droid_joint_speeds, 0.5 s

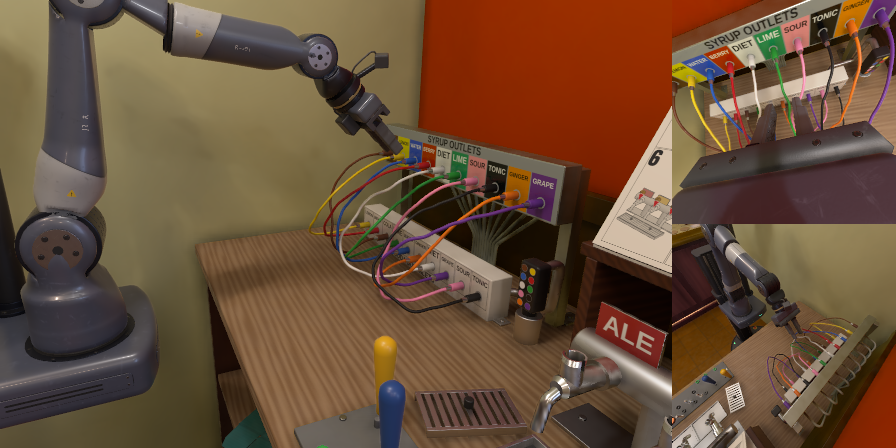R joints 3 18 81 3 36 -5, 628 -25 1183, 70 -1 -72, -1 -100 1, 25. Torso joints 518. Base. Camera 164 -813 1335, 38 86 -32, 91 -41 0

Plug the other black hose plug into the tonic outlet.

[-0.15, -0.19, 0.21, -0.17, -0.04, 0.26, 0.77, 0.000, 0.000, 0.000, 0.000]
